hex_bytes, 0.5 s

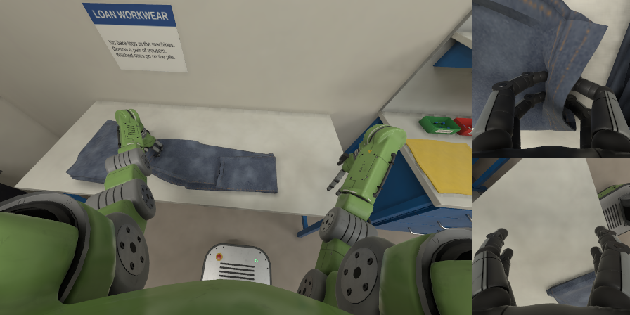R 445 611 315, 0 100 0, -58 0 -82, 126, tips 19 -74 146, 18 74 146, -18 75 146, -18 -74 146. L -454 717 521, 5 100 0, -99 5 9, 11, tips 19 16 142, 18 -12 140, -18 -13 141, -18 10 139. Base. Camera 730, 0 82 57, 100 0 0

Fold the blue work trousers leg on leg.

7FD8047FD8008008000008008008008008008008008008008008008007FB7B3803800800800AE87FF8EA85C8006A089F80069189680096D8A0800800800
